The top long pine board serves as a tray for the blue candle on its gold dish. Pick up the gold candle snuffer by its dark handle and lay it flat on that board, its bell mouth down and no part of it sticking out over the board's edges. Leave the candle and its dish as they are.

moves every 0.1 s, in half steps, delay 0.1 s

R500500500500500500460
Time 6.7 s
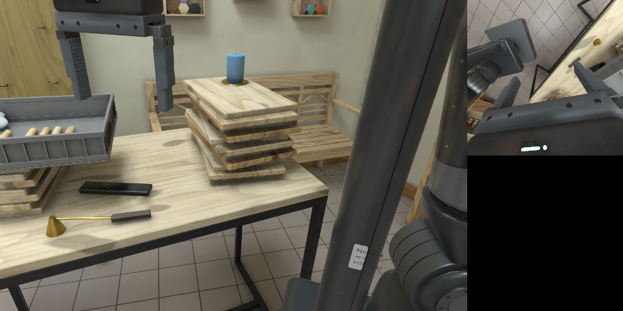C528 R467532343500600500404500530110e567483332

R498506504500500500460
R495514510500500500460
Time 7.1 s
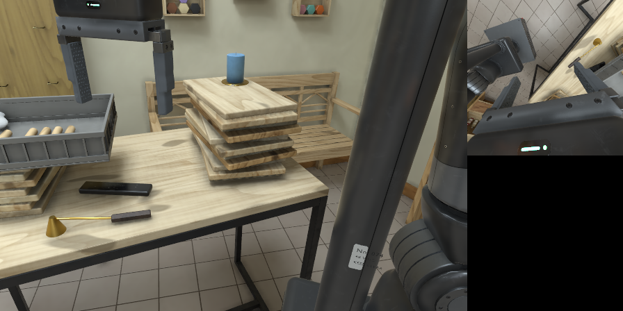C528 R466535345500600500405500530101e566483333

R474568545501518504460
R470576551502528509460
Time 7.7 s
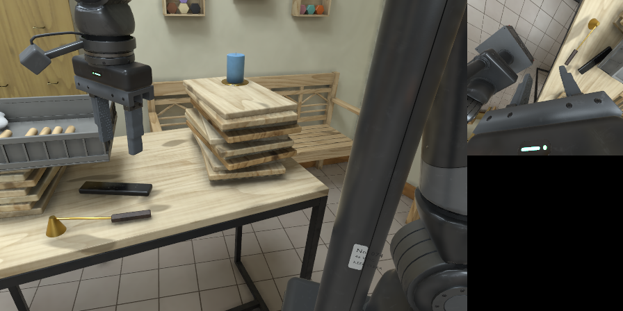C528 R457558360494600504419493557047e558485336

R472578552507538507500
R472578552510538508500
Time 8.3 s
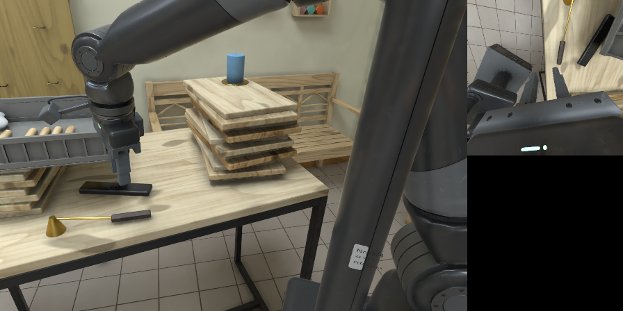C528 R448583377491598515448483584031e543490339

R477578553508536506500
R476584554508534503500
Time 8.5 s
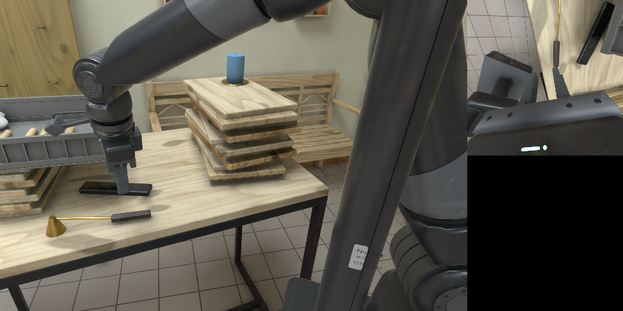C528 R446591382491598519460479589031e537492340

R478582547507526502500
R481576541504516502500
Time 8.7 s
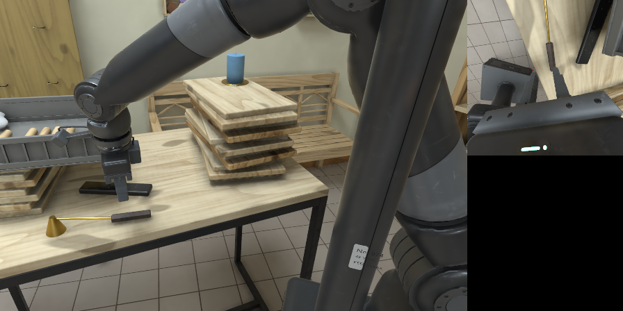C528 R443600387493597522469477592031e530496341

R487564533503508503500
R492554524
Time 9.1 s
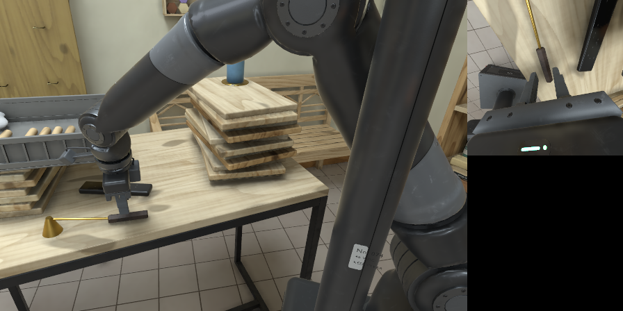C528 R441612393493597523473476593031e523501343

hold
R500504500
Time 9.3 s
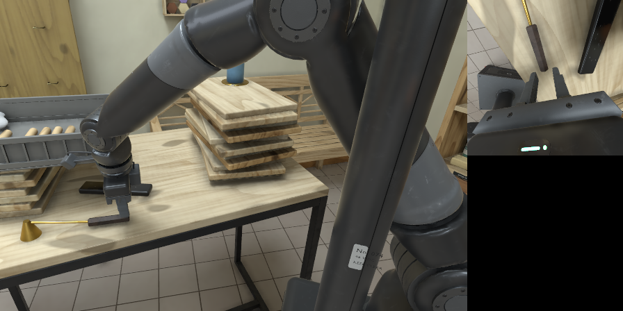C528 R441613393493597523473476593031e522502344

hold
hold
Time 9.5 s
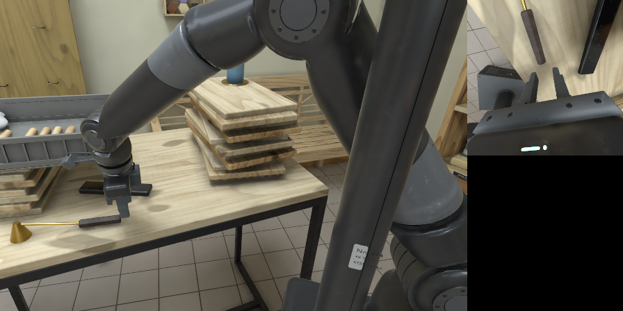C528 R441614393493597523473476593031e522502344

hold
R489500497
R476500492
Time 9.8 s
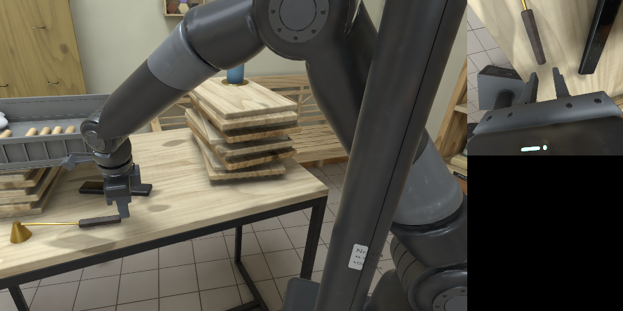C528 R441613393493597523473476593031e522502344

R457500485
R441500483
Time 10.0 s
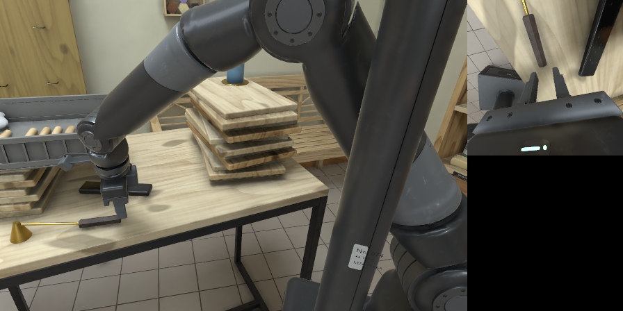C528 R438614392493597523473476593031e519504343

R440502481
R448500485
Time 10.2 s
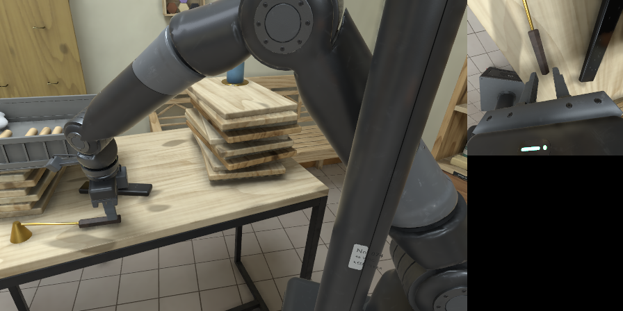C528 R431614390493597523473476593031e515507343

R465498488
R478500493
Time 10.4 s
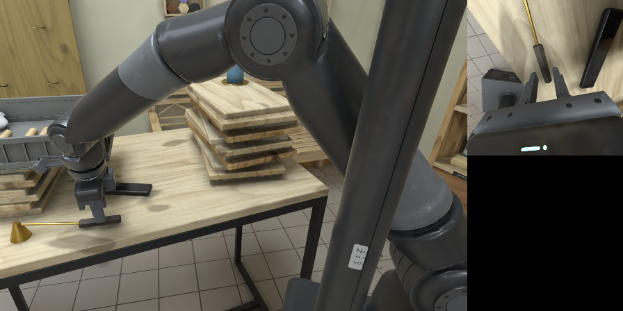C528 R427614388493597523473476593031e513509343

R489498497
hold
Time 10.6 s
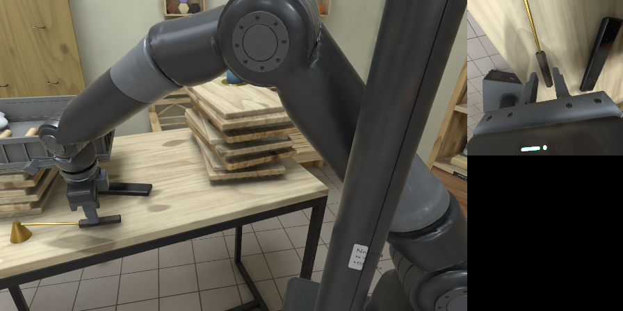C528 R425614388493597523473476593031e512509342

hold
hold
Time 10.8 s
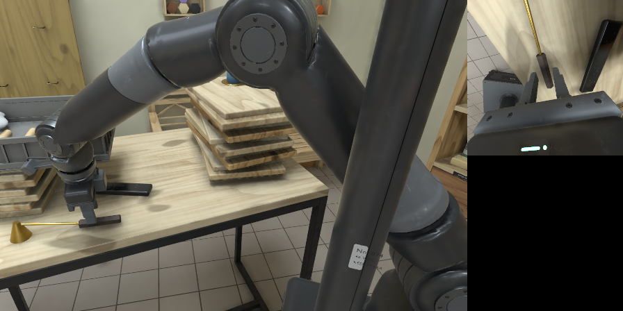C528 R424614388493597523473476593031e512509342

R503510503
R506520503
R504530504
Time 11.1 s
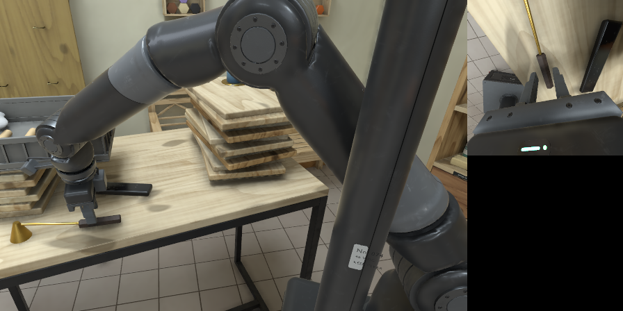C528 R425615388493597523473476593031e512510343

R501530507
R500526506
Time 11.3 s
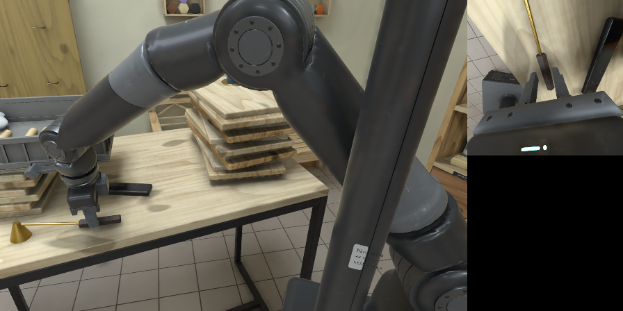C528 R425618388493597523473476593031e510511343

R500514503
hold
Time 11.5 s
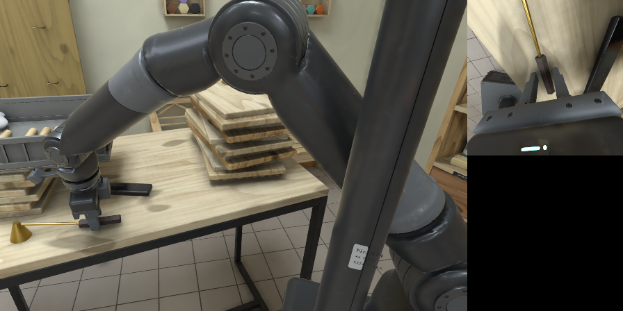C528 R425621389493597523473476593031e510512343

hold
R500500500500500500469
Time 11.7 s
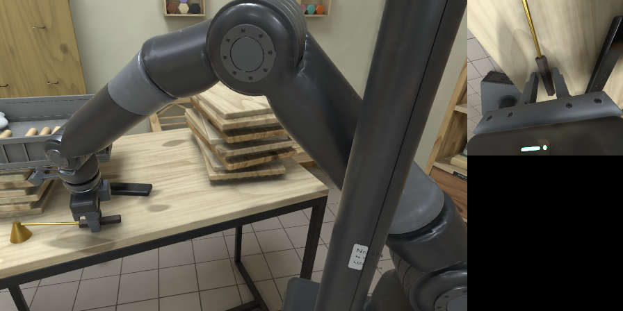C528 R425621389493597523473476593031e509512344

hold
hold
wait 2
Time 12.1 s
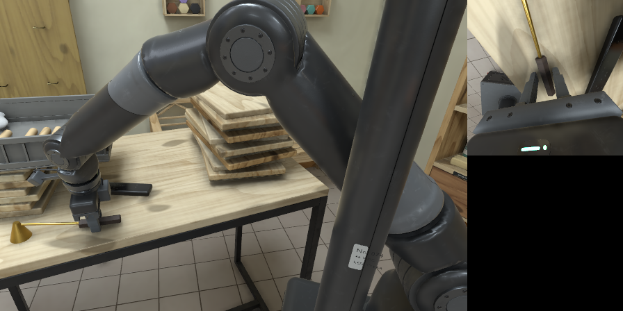C528 R425621389493597523473476593024e509512344

hold
hold
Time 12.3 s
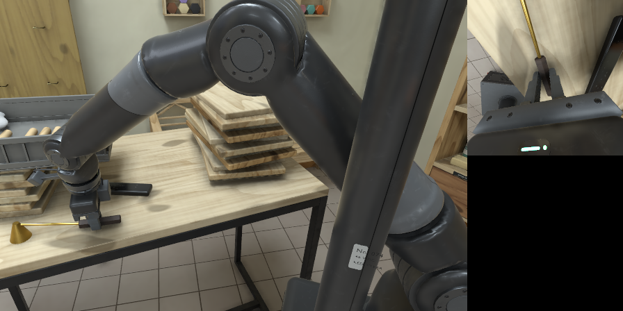C528 R425621389493597523473476593019e509512344

hold
R500498500
R500488497
R502474493
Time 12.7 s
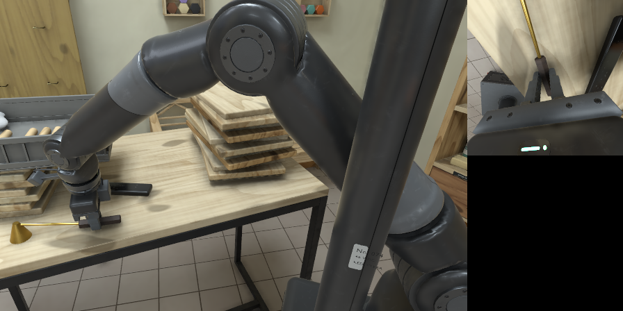C528 R425621389493597523473476593019e510512343

R503454489
R506438486
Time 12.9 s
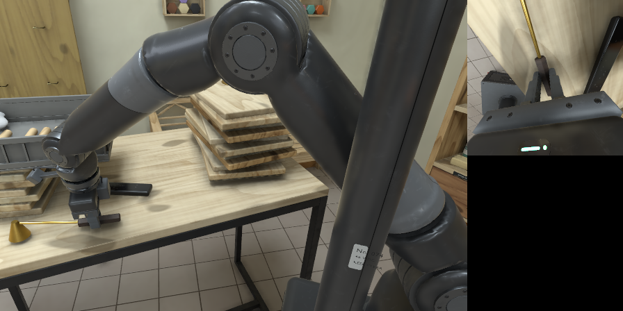C528 R425618388493597523473476593019e512510343

R505434485
R505444488
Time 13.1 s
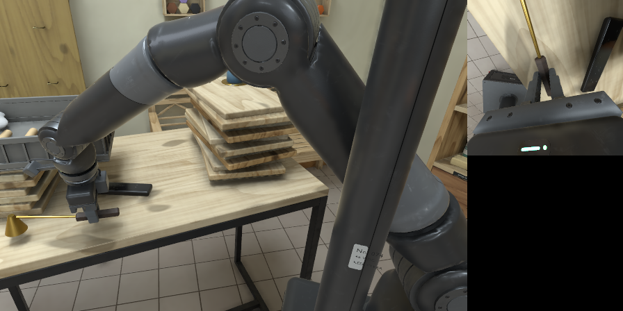C528 R426611387493597523473476593019e515507341

R503464492
R500478494
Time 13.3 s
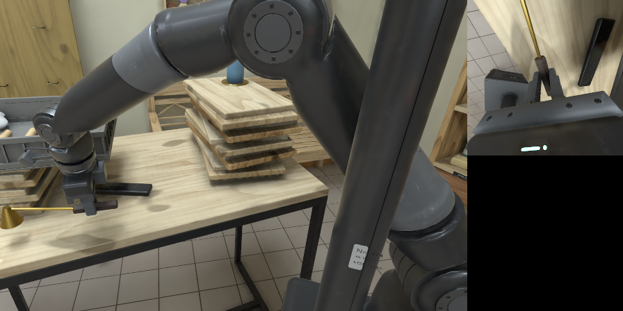C528 R426606386493597523473476593019e516505341

hold
hold
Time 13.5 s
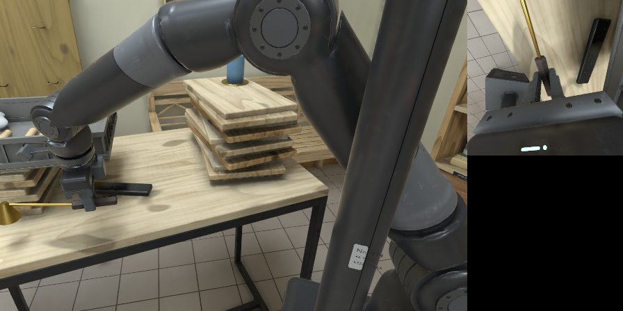C528 R426604385493597523473476593019e517505341

hold
R508490500
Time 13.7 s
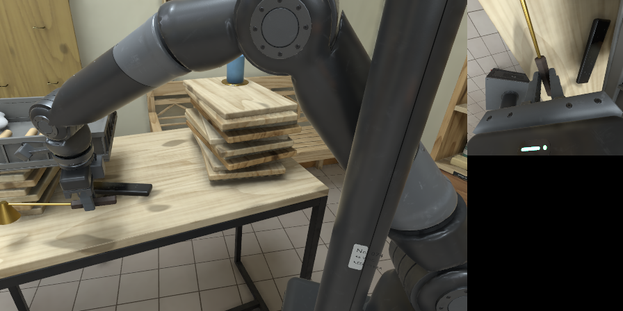C528 R426604385493597523473476593019e517505341

R518476502
R535456506
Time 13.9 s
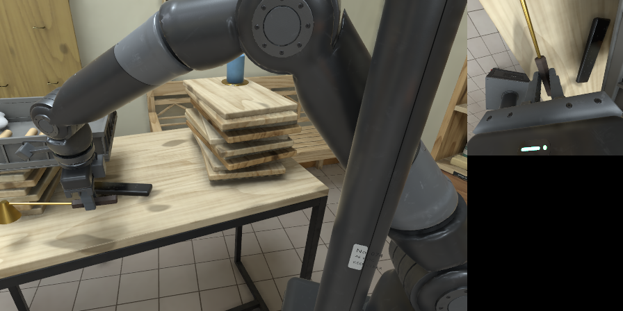C528 R428602385493597523473476593019e519504340

R551442508
R563426510
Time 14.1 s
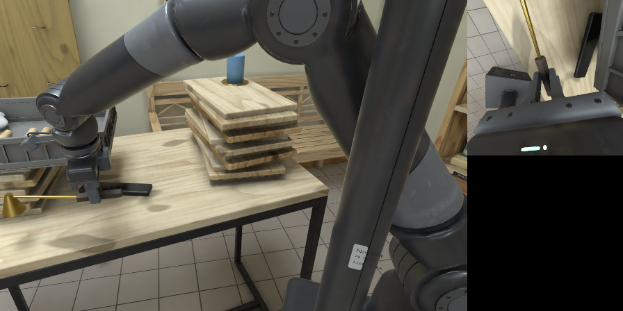C528 R433596386493597523473475593019e524500340

R572418514
R574416519
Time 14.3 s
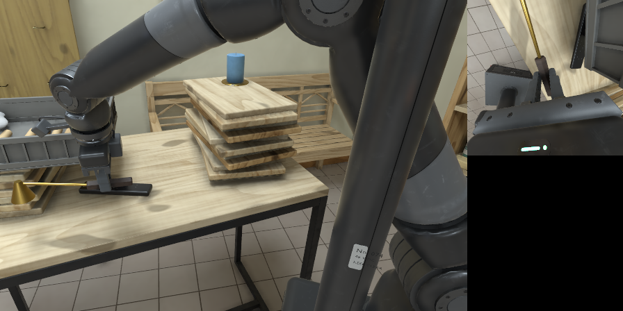C528 R440588387492597523473475593019e532495340

R574416525
R572418529
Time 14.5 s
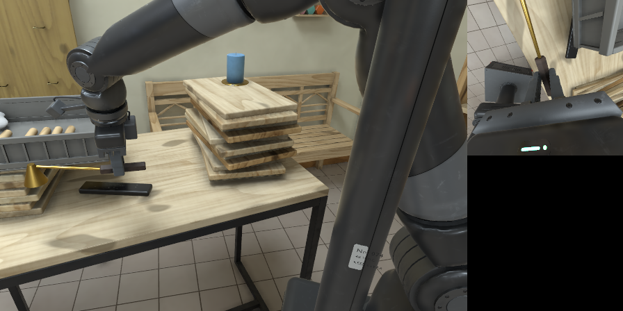C528 R447579390492597523473476593019e540491339

R573418534
R573422542
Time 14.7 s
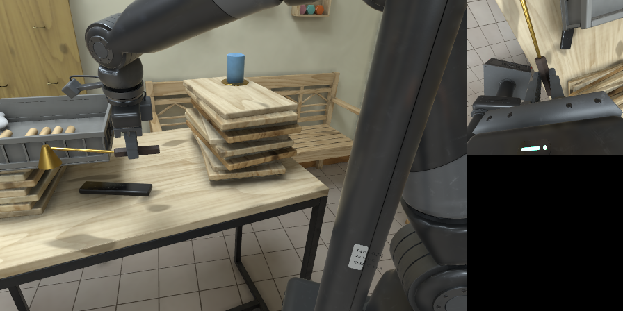C528 R455571393493597523473476593019e548488339

R571426549
R568434557500506500500
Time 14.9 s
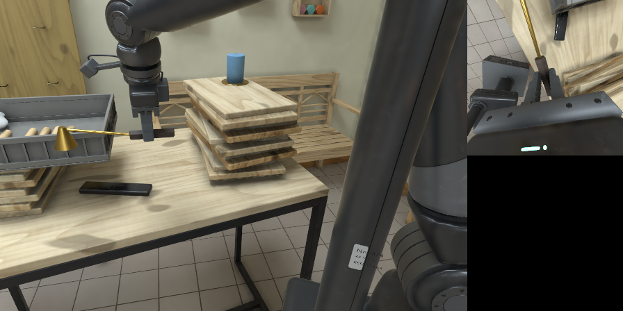C528 R462563398493597523473476593019e554486339

R567440566500512500500
R568448576500520497500
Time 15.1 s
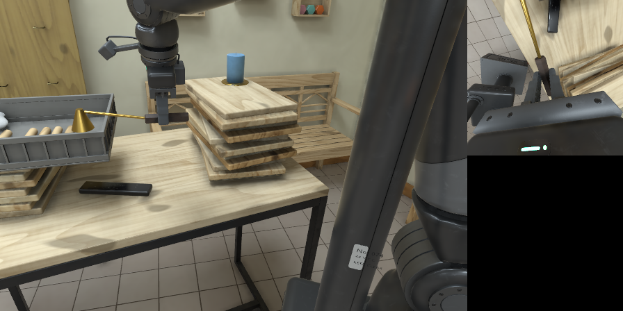C528 R469557405493597523476476594019e558485340

R566456583500528497500
R563468588500532500500
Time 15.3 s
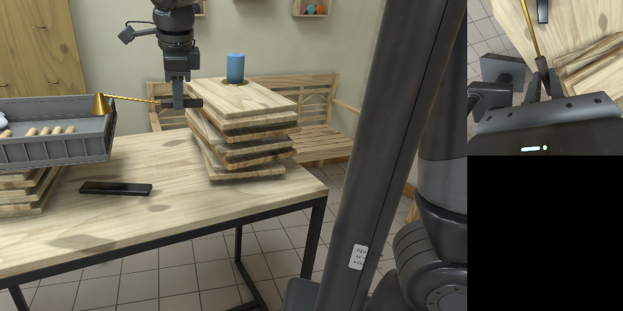C528 R476552414496597524485476596019e560485341

R563476591500534500500
R565484593500534500500
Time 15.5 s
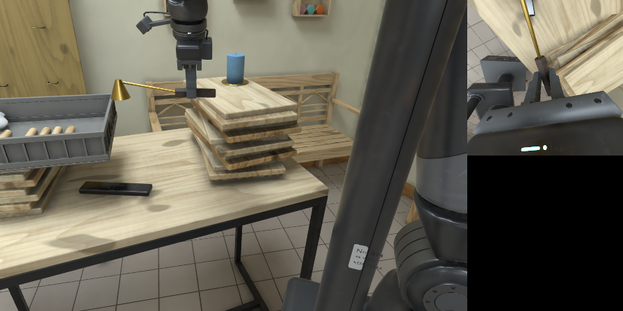C528 R483550423499597524497476597019e559485343

R562490592500534500500
R565496593500536500500
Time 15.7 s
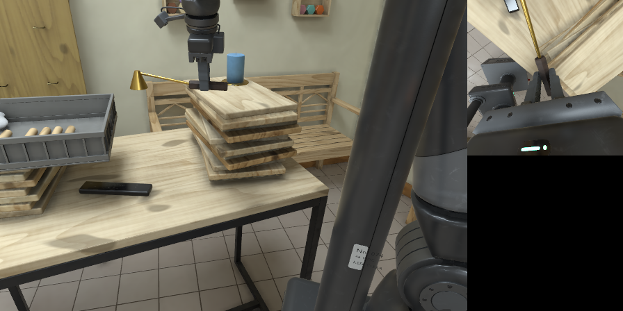C528 R489549433502597523509477597019e557486346

R565502593501534499500e470512530
R567508593501534499500
